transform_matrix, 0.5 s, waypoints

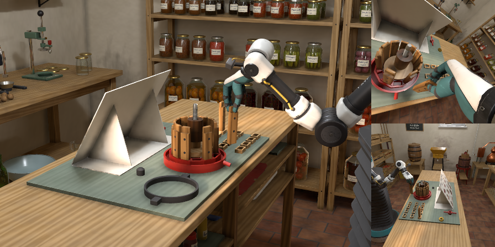R 493 -379 199, 2 0 -100, 63 -78 1, 5, tips 15 36 124, 24 56 126, 7 56 126, -10 42 56, -22 42 51. Base. Camera 473 1258 639, 10 -95 -29, -99 -11 0
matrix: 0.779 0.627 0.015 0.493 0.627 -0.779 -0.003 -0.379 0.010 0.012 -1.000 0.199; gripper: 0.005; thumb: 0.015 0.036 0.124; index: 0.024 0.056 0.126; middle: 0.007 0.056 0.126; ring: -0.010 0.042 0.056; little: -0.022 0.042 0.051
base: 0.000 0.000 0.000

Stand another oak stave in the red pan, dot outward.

matrix: 0.939 0.345 0.006 0.538 0.345 -0.939 -0.007 -0.266 0.004 0.008 -1.000 0.196; gripper: 0.000; thumb: 0.016 0.045 0.122; index: 0.023 0.050 0.124; middle: 0.006 0.051 0.124; little: -0.021 0.041 0.052
base: 0.000 0.001 -0.001
